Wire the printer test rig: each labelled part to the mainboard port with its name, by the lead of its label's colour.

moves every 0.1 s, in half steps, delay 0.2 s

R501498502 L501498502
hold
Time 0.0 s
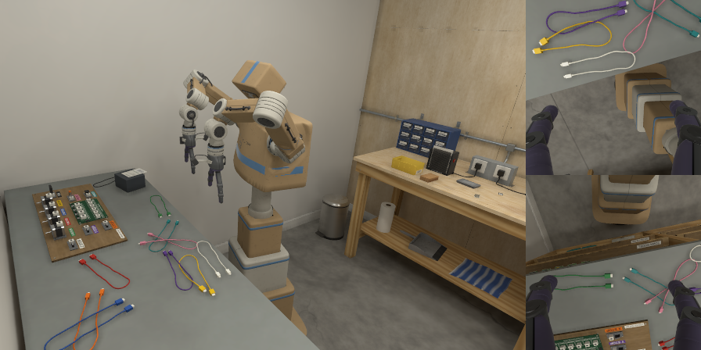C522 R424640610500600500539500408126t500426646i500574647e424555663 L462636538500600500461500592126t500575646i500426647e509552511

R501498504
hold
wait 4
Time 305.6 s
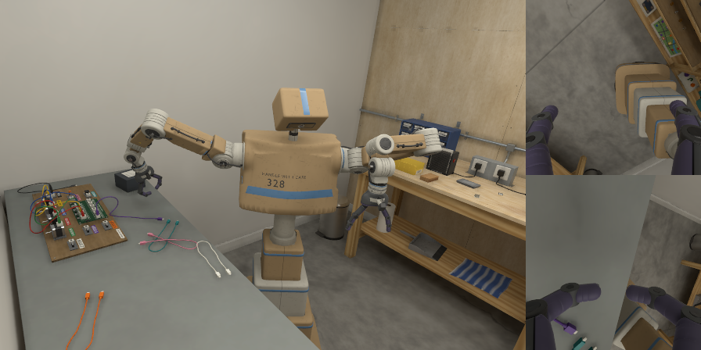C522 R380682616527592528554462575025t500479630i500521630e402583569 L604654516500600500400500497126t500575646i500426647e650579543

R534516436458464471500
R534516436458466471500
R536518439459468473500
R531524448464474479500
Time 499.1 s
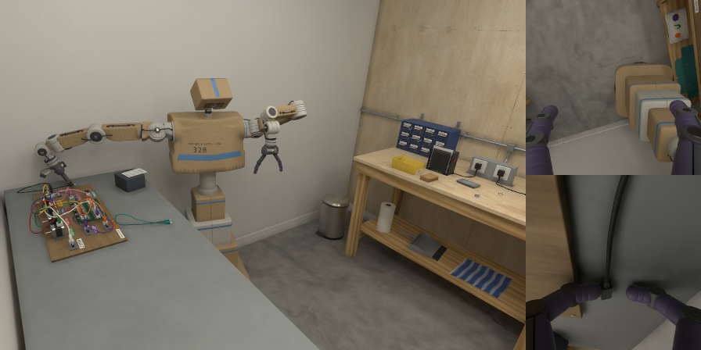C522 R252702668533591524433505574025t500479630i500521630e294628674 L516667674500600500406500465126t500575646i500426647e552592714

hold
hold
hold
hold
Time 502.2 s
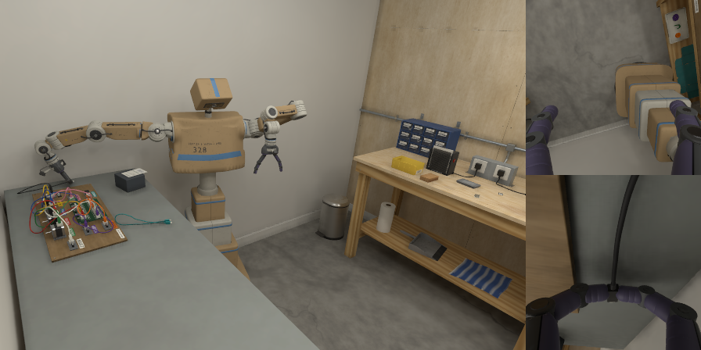C522 R250696669529592525431502573006t500488629i500510629e294621676 L516666674500600500406500465126t500575646i500426647e552592714

R484420463477500527500
R491422452474498529500
R498430450477498525500
R502440457481500518500
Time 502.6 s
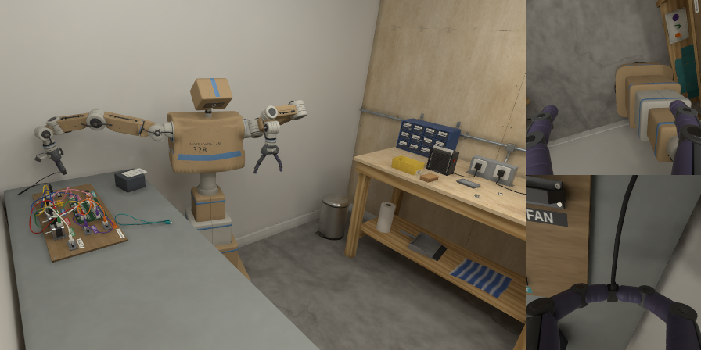C522 R246680662513599512431500572006t500488629i500511629e298603675 L516666674500600500406500465126t500575646i500426647e552592714

R503452472487500511500
R501468488494500507500
R500484498
R501494502498500500500
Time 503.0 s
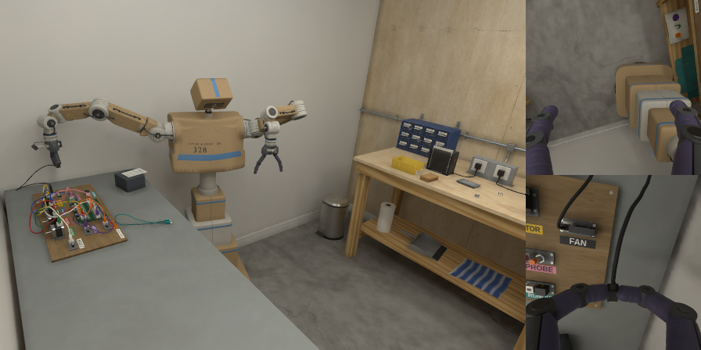C522 R246670653500600501430500572006t500488629i500511629e304595672 L516667674500600500406500465126t500575646i500426647e551592714

hold
hold
hold
R501494502 L501496502
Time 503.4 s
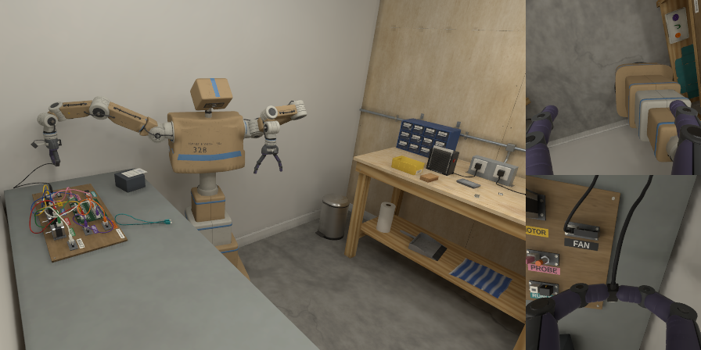C522 R246669653500600500430500572006t500488630i500511629e304594672 L516666674500600500406500465126t500575646i500426647e552592714

R501484502e503484497 L501486502e499488498
R501470502e503468497 L501472502e499472498
R501456504e500456498 L501458502e498458500
R501448504e500454500 L501450504e496452499
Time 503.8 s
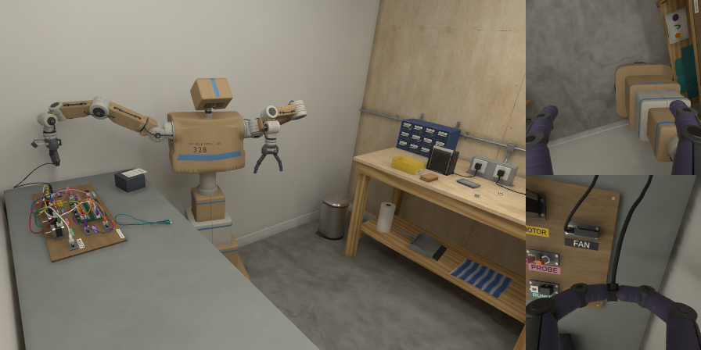C522 R246667653500600500430500572006t500488630i500511629e304591672 L516665674500600500406500465126t500575646i500426647e551589714

R501438502t500516488e501450502 L501440504e496448501
R501442502e501452502 L501442502e496450501
R501450502e500456500 L501450502e496454499
R501456502e500458498 L501456502e497456497
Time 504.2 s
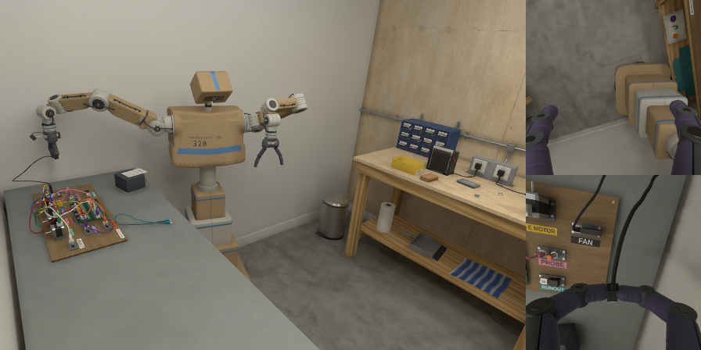C522 R246656653500600500430500572006t500488630i500511629e304580673 L516654675500600500406500465126t500575646i500426647e551578715

R501454502e500458498 L501456502e499456498
R501454504e500458498 L501456502e499456498
R501452504e500456498 L501454502e499454498
R501452502e500456498 L501454502e499454498
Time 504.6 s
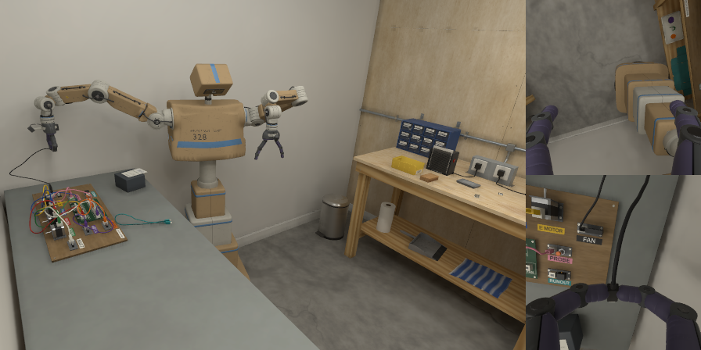C522 R246647653500600500430500572006t500488630i500511629e304571673 L516644674500600500406500465126t500575646i500426647e551569715

R501450502e500456498 L501452504e499454498
R503452503e500456498 L501454504e499454498
R503454505e500456498 L501456502e499456498
R501464504e499462496 L501466502e499462496
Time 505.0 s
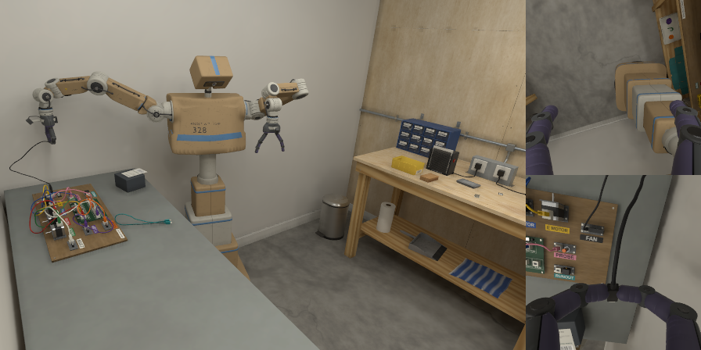C522 R246637653500600500431500572006t500488630i500511629e304561673 L516635674500600500406500465126t500575646i500426647e551560715

R501474502e499472496 L501476502e501472496
L501490504
hold
hold
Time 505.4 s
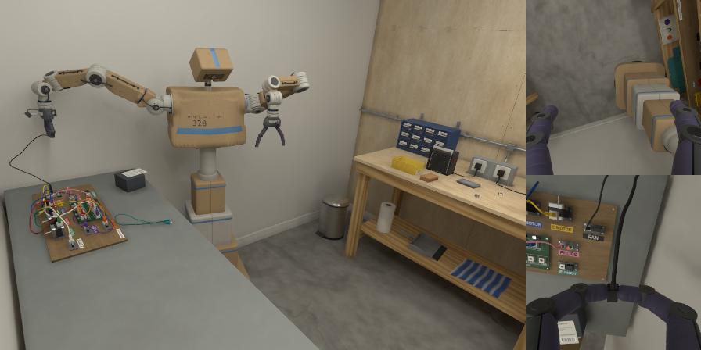C522 R246631653500600500430500572006t500488630i500511629e304555672 L516629674500600500406500465126t500575646i500426647e551554715

hold
hold
B501501500
B506507500
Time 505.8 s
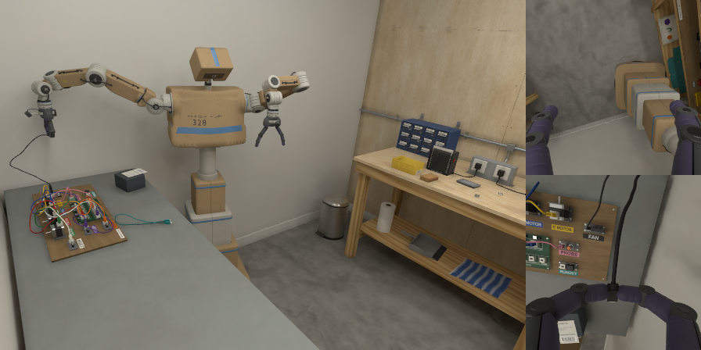C522 R246631653500600500430500572006t500488630i500511629e304555672 L516629674500600500406500465126t500575646i500426647e551554715

B515516500
B524526500
B532535499
B538542499
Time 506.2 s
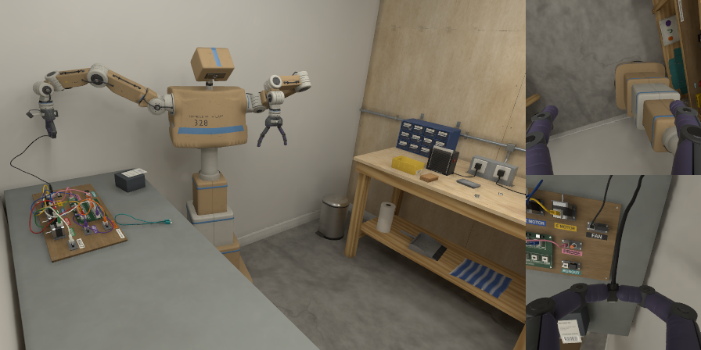C522 R253632651501600500431501572006t500488630i500511629e312554669 L523629672500600500406500465126t500575646i500426647e559554712

B543547499
B543547500
B543546500
Rt500516487i500478486 B539542500
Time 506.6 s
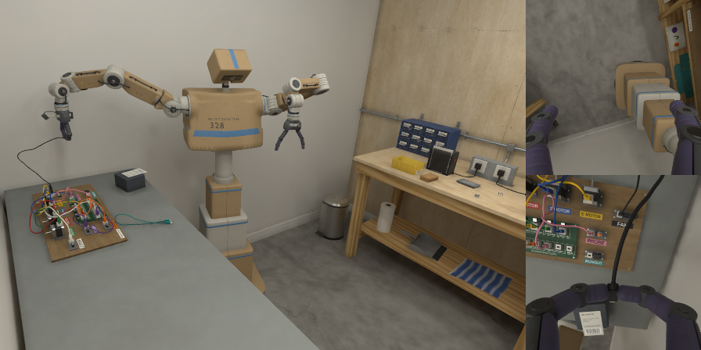C522 R277631641500600500431500572006t500488630i500511629e335555660 L548629662500600500406500465126t500575646i500426647e582554702

B534537499
B525528499
B517518500
R495500505500500500500 B507508500
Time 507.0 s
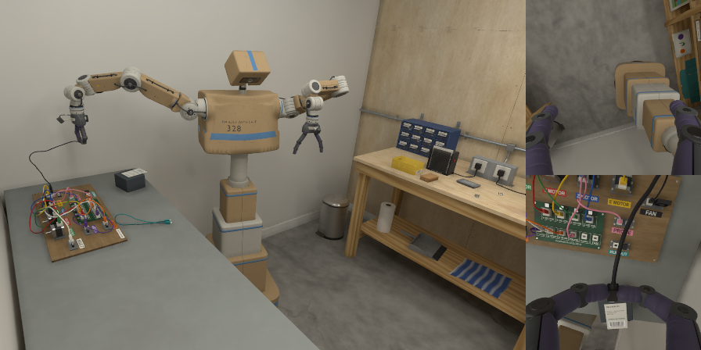C522 R297631633500600500431500572006t500488630i500511630e354555653 L567629653500600500406500466126t500575646i500426647e601554694

hold
hold
hold
hold
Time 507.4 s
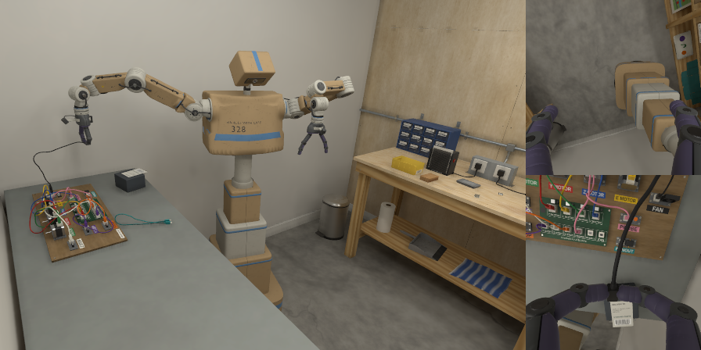C522 R298631633500600500431500572006t500488630i500511630e357556652 L568629653500600500406500466126t500575646i500426647e604554693

hold
hold
hold
hold
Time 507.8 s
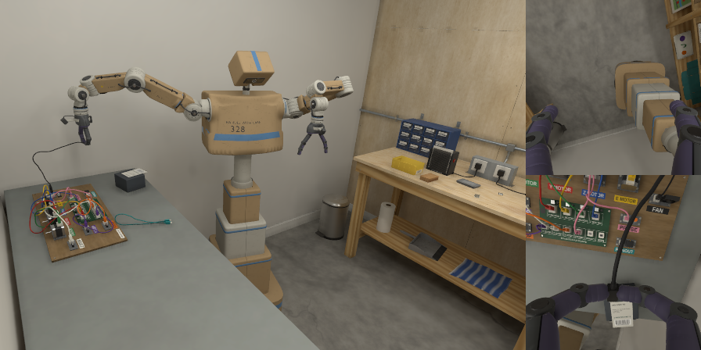C522 R299631632500600500431500572006t500488630i500511630e357555651 L569629652500600500406500465126t500575646i500426647e604554693

hold
hold
R498502500495500503500
R491508496488500505500
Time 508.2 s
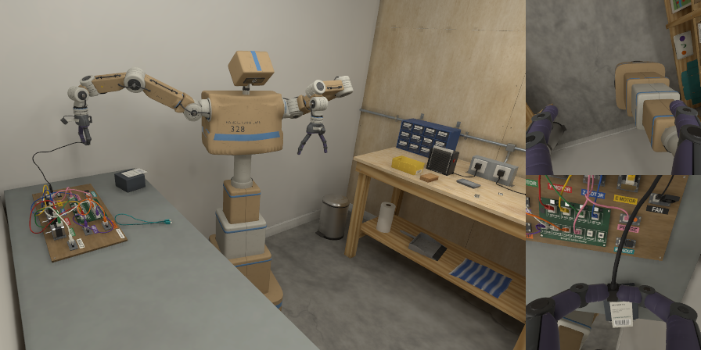C522 R298631633500600500431500572006t500488630i500511630e357555651 L569629653500600500406500466126t500575646i500426647e604554693

R482522489479498511500
R473532483469496515500
R470540478464496520500
R471542476464496522500
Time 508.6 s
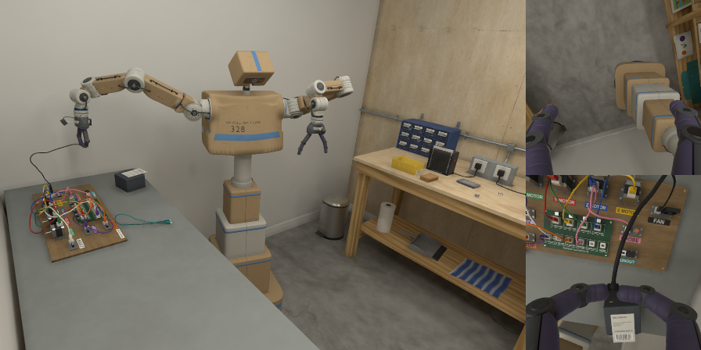C522 R295636629494599486430505571006t500488630i500511630e356556652 L569629653500600500406500466126t500575646i500426647e604554693

R477544478463496526500
R483546475462496528500
R489546479466498531500
R494546484468500531500
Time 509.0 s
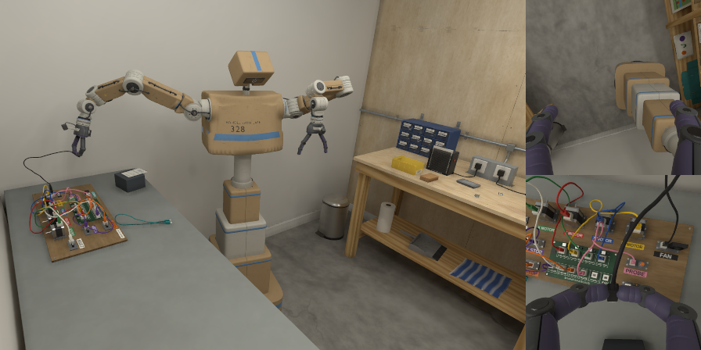C522 R289646623479590461426511566006t500488630i500511630e355559652 L569629653500600500406500466126t500575646i500426647e604554693

R498550491471506534500
R502552499473510534500
R510552502475514533500
R518552502477518534500
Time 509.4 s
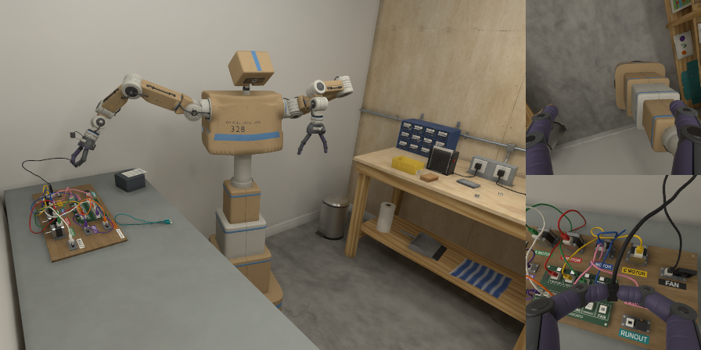C522 R287656620459572445426508567006t500488630i500511630e352564651 L569629653500600500406500466126t500575646i500426647e604554693

R527552500481522534500
R533554498483524535500
R538560495484524531500
R540566497487522526500
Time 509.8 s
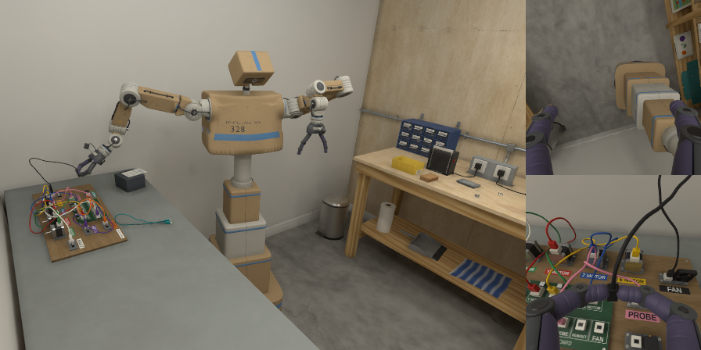C522 R292667619436552444435502576006t500488630i500511630e349576652 L569629653500600500406500466126t500575646i500426647e604554693

R529566499494516517500
R516558500497510512500
R508544502
R505528503
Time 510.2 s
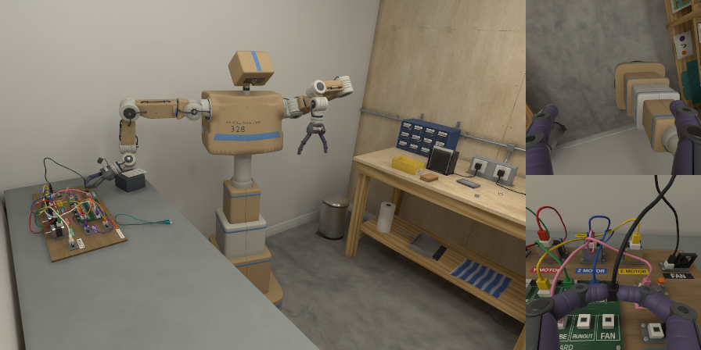C522 R297681618423540450444498583006t500488630i500511630e347593651 L569629652500600500406500466126t500575646i500426647e604554693

R503512503
Rt500516486i500478487
hold
hold
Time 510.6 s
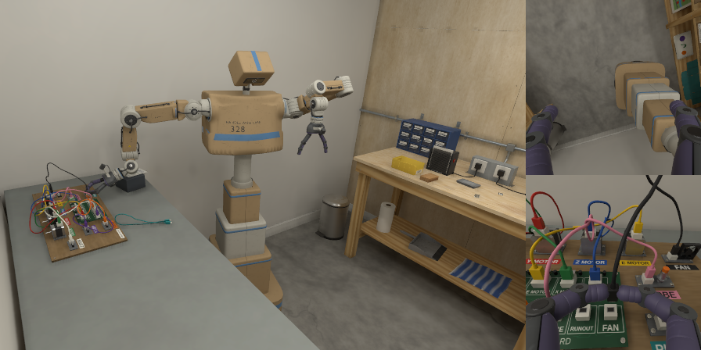C522 R298686619423539450445498583006t500488630i500511630e348598651 L569629653500600500406500466126t500575646i500426647e604554693

hold
hold
R501510504496500499500
R501522504494500499500
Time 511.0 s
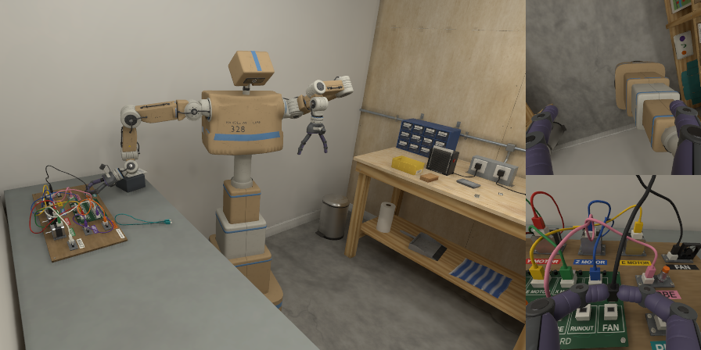C522 R298685619423539450445498583006t500488630i500511630e348598651 L569629653500600500406500466126t500575646i500426647e604554693

R501522502494500499500
R501512502
R501504502
R501500502
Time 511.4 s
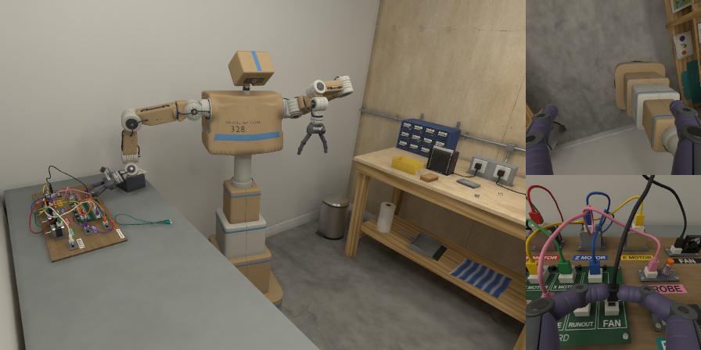C522 R298690619423538449445501583006t500488629i500511630e348603651 L569629653500600500406500466126t500575646i500426647e604554693

R501500502
R501502502
R501502502
R501502502
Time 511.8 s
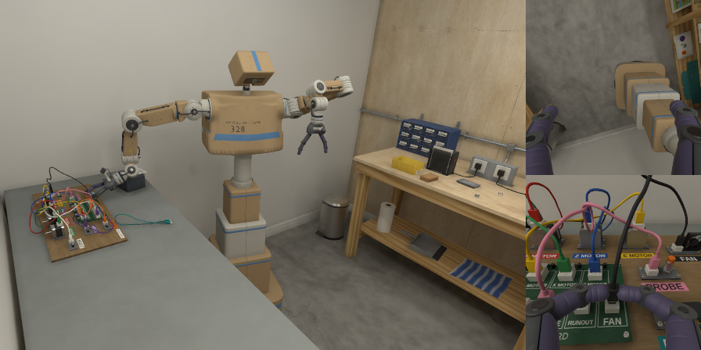C522 R298691619423538449445501583006t500488629i500511630e348604651 L569629653500600500406500466126t500575646i500426647e604554693

R501502504
R501504504502500499500
R501504502
R501504502503500497500
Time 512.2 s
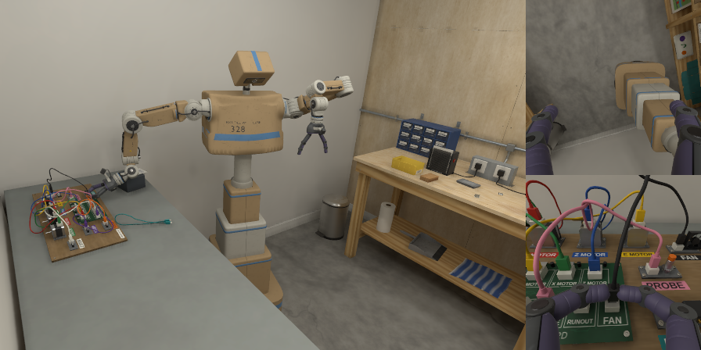C522 R298692619423538449445501583006t500489629i500511630e348604651 L569629653500600500406500466126t500575646i500426647e603554693

hold
hold
R501506502500500498500
R500508502501500496500
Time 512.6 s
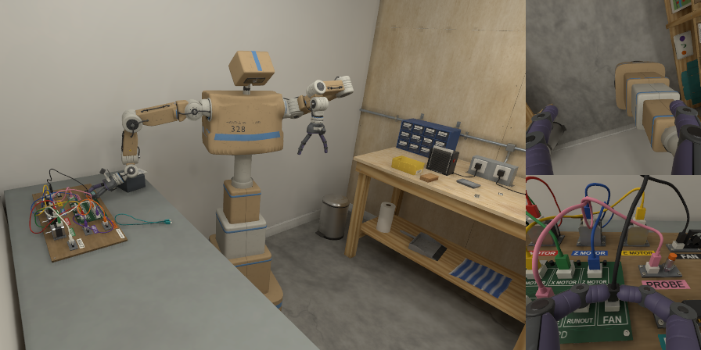C522 R298692619424540449445500583006t500489629i500511630e348603651 L569629653500600500406500466126t500575646i500426647e603554693

R500510502503500497500
R500510502503500497500t500515489
R501512504503500495500
R499512504503500495500
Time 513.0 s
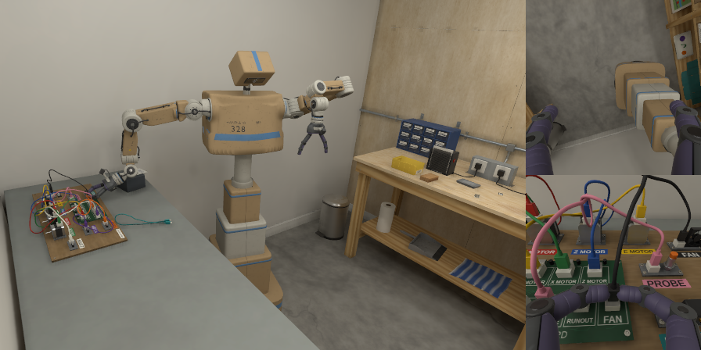C522 R298692618424542450445500584006t500489628i500511630e348603651 L569629653500600500406500466126t500575646i500426647e603554693

R500512502503500495500
R500510502
hold
hold
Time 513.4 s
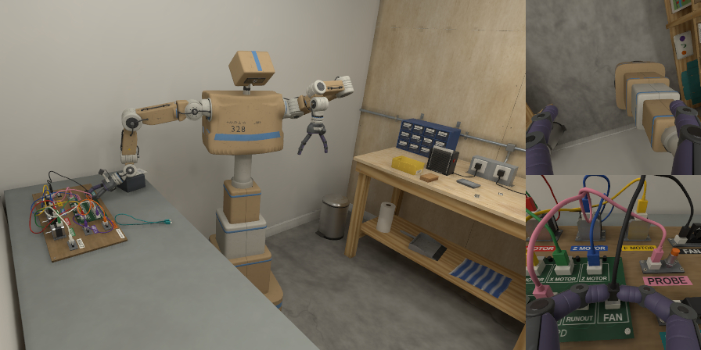C522 R298693618425545451445501584006t500488629i500511630e348602651 L569629653500600500406500466126t500575646i500426647e603554693

hold
R500504502t500513491i500481489
R501498502t500506496i500491496
Rt500499500i500499500
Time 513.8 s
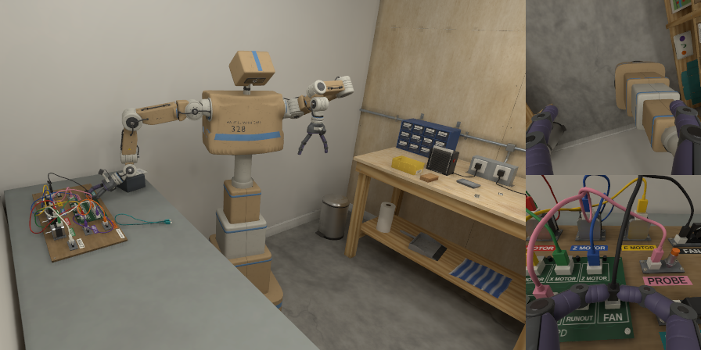C522 R298693618425545451445500584006t500488629i500511630e348602651 L569629653500600500406500466126t500575646i500426647e603554693

R501498502t500497500i500502500
R507496506t500496499i500504500
R514490510500500500500t500491501i500509500
R519480515t500493501i500510500
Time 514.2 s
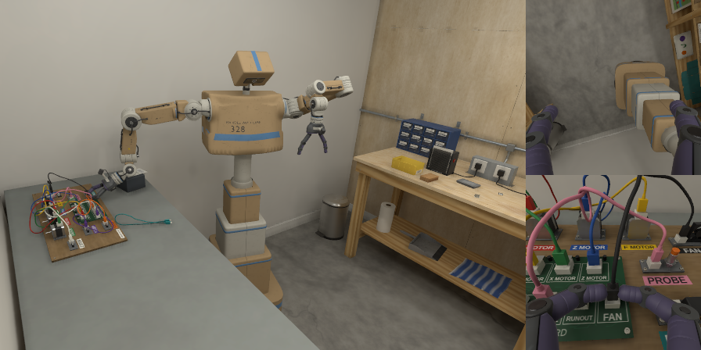C522 R298693619426546451445501584011t500485629i500513630e348601651 L569629653500600500406500466126t500575646i500426647e603554693

R522474518t500496501i500506501
R517480515
Ri500499500
Ri500499500
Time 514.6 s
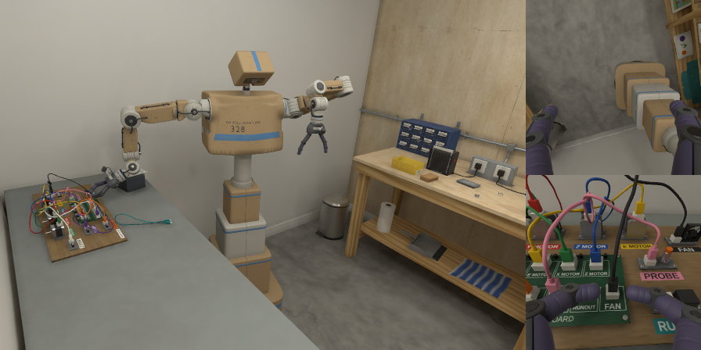C522 R302690621426546451445500584026t500479630i500521631e348598651 L569629653500600500406500466126t500575646i500426647e604554693

hold
hold
hold
R507488506
R512476511
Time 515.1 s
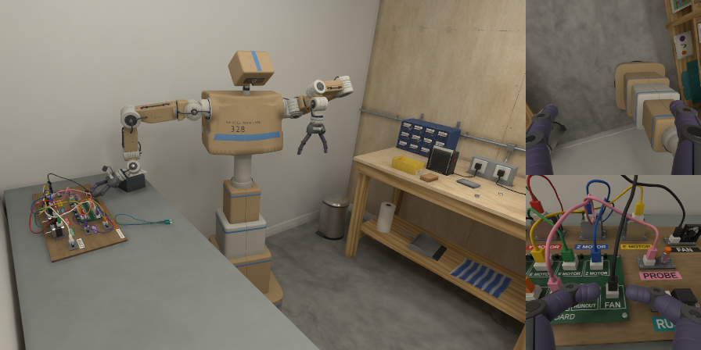C522 R302690621426546451445500584025t500479630i500521631e348598651 L569629653500600500406500466126t500575646i500426647e603554693

R516456518
R514440528500502498500
R505428545502504492500
R493424560503508488500
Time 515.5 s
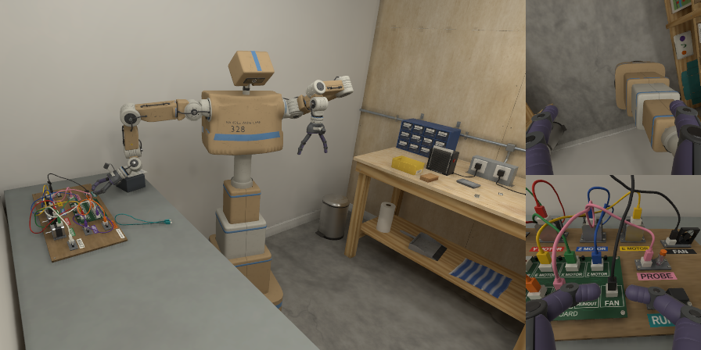C522 R304684624426546451445500584025t500479630i500521631e347592651 L569629653500600500406500466126t500575646i500426647e604554693

R491438578507512479500
R495458594511518472500e516414504
R504476602513524466500
R514488600513528464500
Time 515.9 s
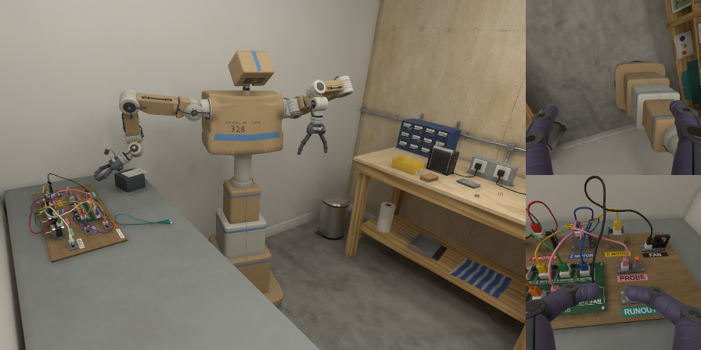C522 R303671637428556459451503587025t500479630i500520631e349574651 L569629653500600500406500466126t500575646i500426647e603554693

R522492594515532465500
R526490585514536467500
R529486575512538468500
R530486563511534474500
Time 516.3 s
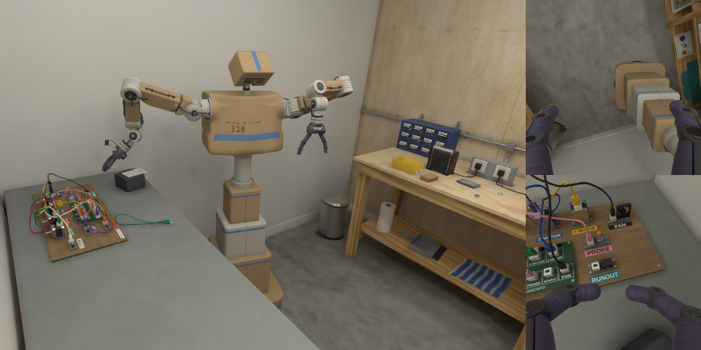C522 R306669657438576478471504596025t500479630i500520631e354562650 L569629653500600500406500466126t500575646i500426647e603554693

R521486547509526482500
R514488528505516489500
R507492514503508495500
hold
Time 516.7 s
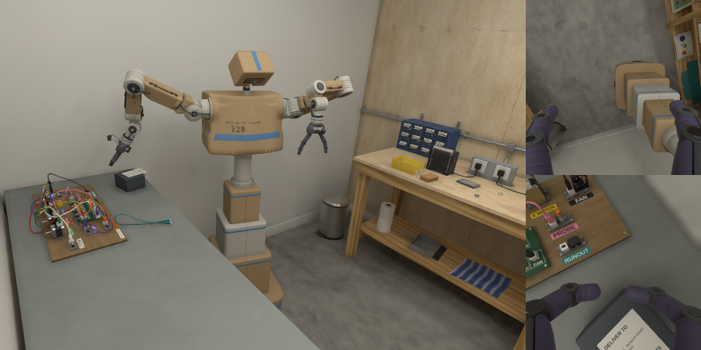C522 R312667668449586496492501600025t500479630i500520631e358556648 L569629653500600500406500466126t500575646i500426647e603554693

hold
hold
hold
B500500501
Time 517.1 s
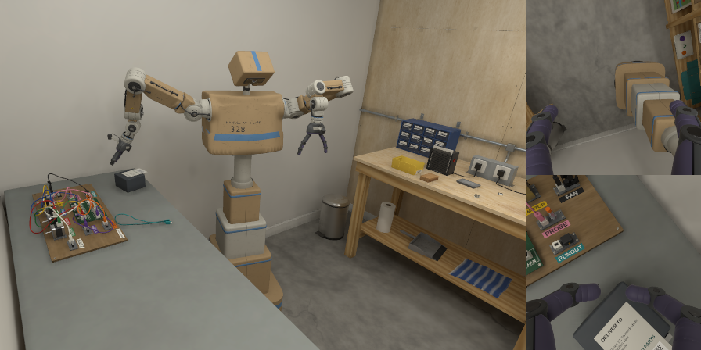C522 R312667669450586498495500600025t500479630i500520631e358556648 L569629653500600500406500466126t500575646i500426647e603554693

B499500507
B498500519
B496500534
B494500547
B492500559
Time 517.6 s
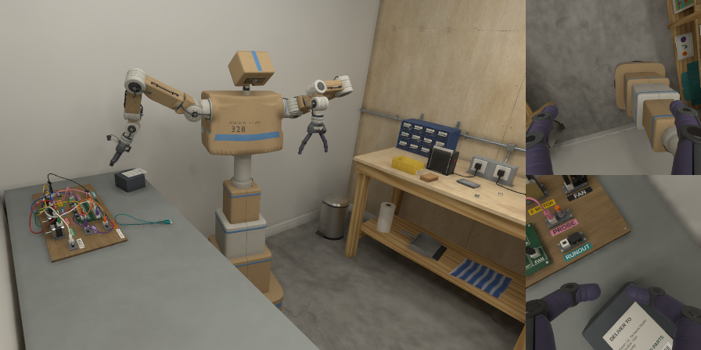C522 R314667661450586495490500599025t500479630i500520631e361556642 L571629658500600500408500461126t500575646i500426647e604554700

B492500567
B491500573
B490500578
B490500578
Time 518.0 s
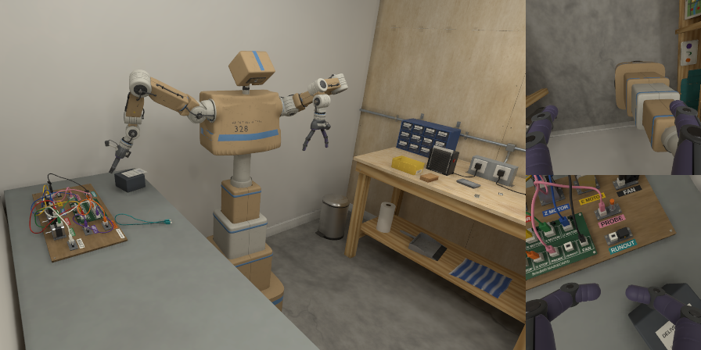C522 R323667634452586486471500596025t500479630i500520631e373556624 L577629679500600500417500444126t500575646i500426647e601554726

B491499574
B491499571
B492500561
B494500551
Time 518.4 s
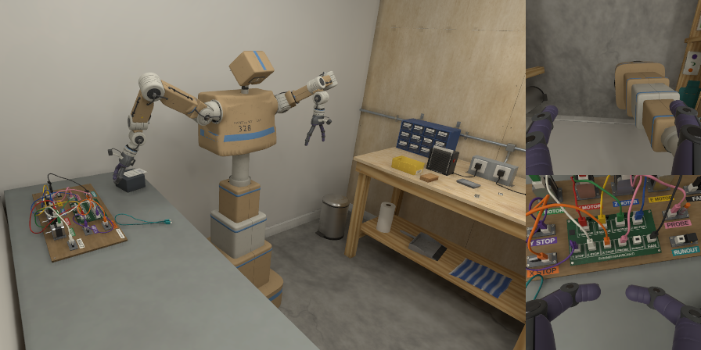C522 R340667606456586476451499587025t500479630i500520631e391556607 L578629703500600500431500428126t500575646i500426647e591554755

B495500538
B497500525
hold
hold
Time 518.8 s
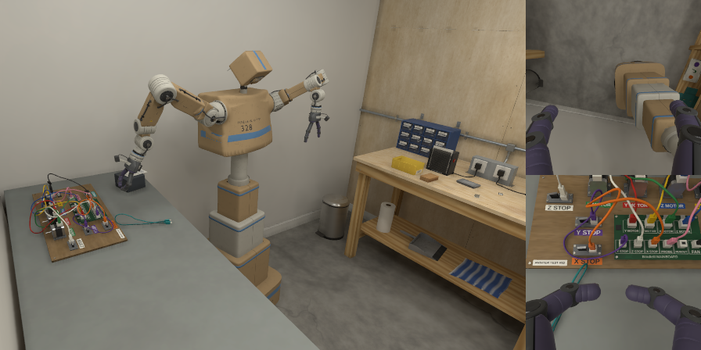C522 R352667592459586471441499581025t500479630i500520631e402556599 L576629717500600500440500420126t500575646i500426647e584554770

hold
hold
hold
R495530503500502498500
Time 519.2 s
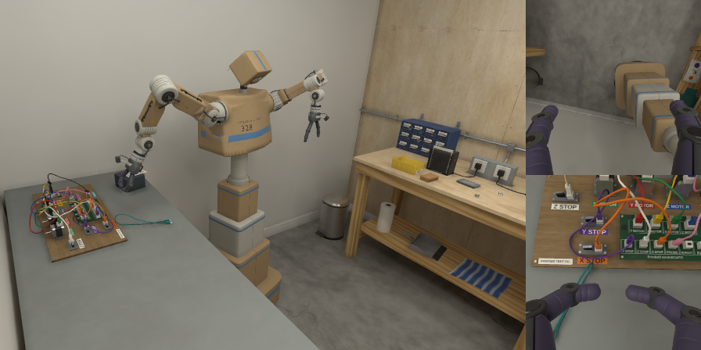C522 R352667591459586471441499581025t500479630i500520631e402556599 L576629717500600500440500420126t500575646i500426647e584554770

R492562500500504498500
R488578497501504496500
R488578499501504496500
R490578500500504498500
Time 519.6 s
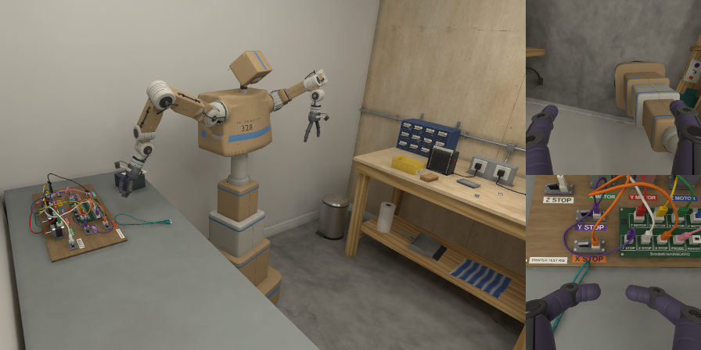C522 R351677591460587472443500582025t500479630i500520631e398565596 L576629717500600500440500420126t500575646i500426647e584554770

R492570498500504498500
R502546490
R515520481
R523506475
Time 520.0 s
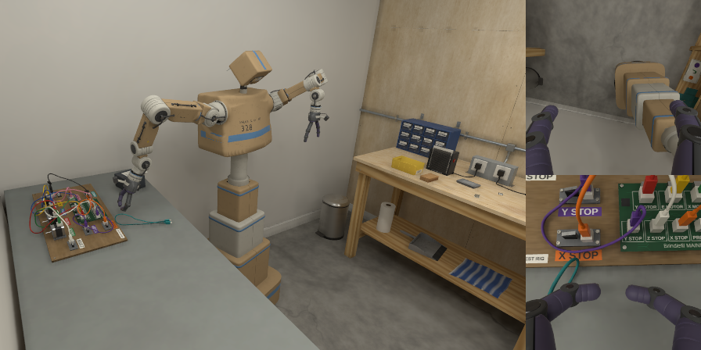C522 R349692589461588474445501583025t500479630i500520631e394577595 L576629717500600500440500420126t500575646i500426647e584554770

R523504475
R519504480
R518504484
R516504485
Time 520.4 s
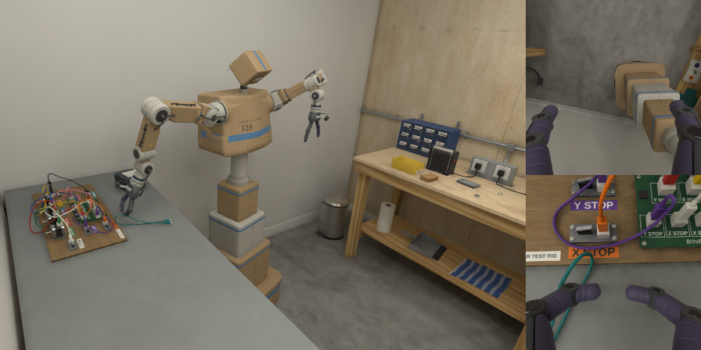C522 R354694584461588474445500583025t500479630i500520631e394577595 L577629717500600500440500420126t500575646i500426647e584554770

R516504485
R518504486
R517506488
R520508486
